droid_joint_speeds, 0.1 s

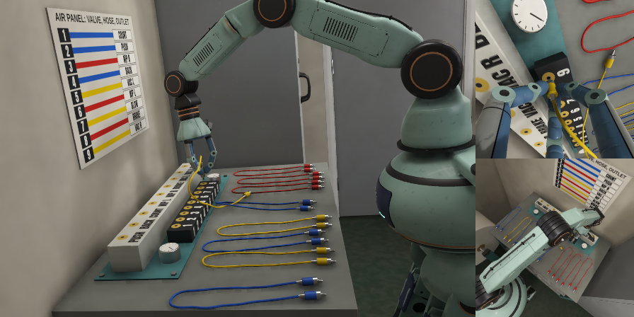R joints 16 53 68 7 65 -152, 574 -138 928, -14 13 -98, -66 72 20, 8, tips 0 -18 145, 8 5 145, -7 4 145. Torso joints 322. Base. Camera 253 1000 1271, 18 -95 -26, -98 -16 -11

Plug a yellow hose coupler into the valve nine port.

[0.00, 0.00, 0.00, 0.00, 0.00, 0.00, 1.00, 0.000, 0.000, 0.000, 0.000, 0.000, 0.000, 0.000, 0.000, 0.000, 0.000, 0.000, 0.000, 0.00]
